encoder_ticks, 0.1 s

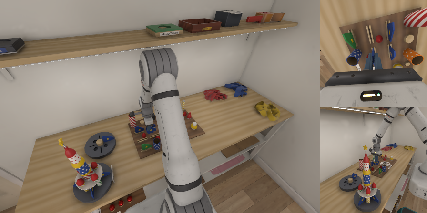R joints 6 36 112 0 31 -89, 549 -55 898, 0 0 -100, 99 -13 0, 5. Torso joints 547. Camera 0 115 1586, 68 -31 -66, -42 -91 0
2120,2461,3326,2048,2406,1039,5,547

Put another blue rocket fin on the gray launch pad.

2074,2458,3321,2049,2414,1188,4,547
